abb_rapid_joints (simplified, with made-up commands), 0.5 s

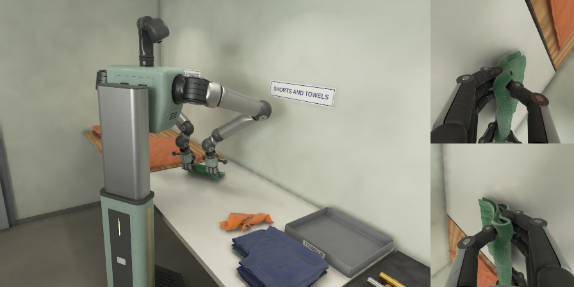R joints 73 47 -125 119 -26 -58 -46, 448 -197 61, 52 1 -85, -85 -4 -52, 8, tips 0 -11 144, 23 8 145, 0 15 147, -23 8 145. L joints 78 -9 -126 98 -70 -47 24, 434 -42 63, 53 1 -85, 85 2 53, 8, tips 0 12 144, 23 -9 145, 0 -14 146, -23 -9 145. Torso joints 864. Base. Camera -1009 -755 722, 89 35 -30, 37 -93 5
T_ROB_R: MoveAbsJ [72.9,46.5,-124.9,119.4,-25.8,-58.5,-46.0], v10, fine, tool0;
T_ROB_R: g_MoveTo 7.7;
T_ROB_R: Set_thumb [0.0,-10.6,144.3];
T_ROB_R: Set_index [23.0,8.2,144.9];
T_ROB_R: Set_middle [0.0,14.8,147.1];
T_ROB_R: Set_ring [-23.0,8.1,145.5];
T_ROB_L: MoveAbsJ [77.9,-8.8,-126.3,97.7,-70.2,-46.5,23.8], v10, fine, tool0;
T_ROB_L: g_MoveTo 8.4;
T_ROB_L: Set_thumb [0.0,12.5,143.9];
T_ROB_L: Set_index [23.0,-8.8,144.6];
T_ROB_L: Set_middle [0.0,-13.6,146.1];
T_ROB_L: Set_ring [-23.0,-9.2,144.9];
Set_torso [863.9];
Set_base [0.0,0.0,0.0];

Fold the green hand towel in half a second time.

T_ROB_R: MoveAbsJ [68.7,47.7,-126.7,120.1,-15.6,-61.6,-54.5], v80, fine, tool0;
T_ROB_R: g_MoveTo 0.0;
T_ROB_R: Set_thumb [0.0,1.3,138.7];
T_ROB_R: Set_index [23.0,5.5,144.0];
T_ROB_R: Set_middle [0.0,4.5,144.0];
T_ROB_R: Set_ring [-23.0,4.7,144.5];
T_ROB_L: MoveAbsJ [74.7,-10.6,-127.9,97.4,-71.7,-48.9,27.1], v80, fine, tool0;
T_ROB_L: g_MoveTo 0.0;
T_ROB_L: Set_thumb [0.0,1.9,139.2];
T_ROB_L: Set_index [23.0,-6.2,143.8];
T_ROB_L: Set_middle [0.0,-6.1,143.8];
T_ROB_L: Set_ring [-23.0,-5.9,143.6];
Set_base [0.0,0.1,0.0];
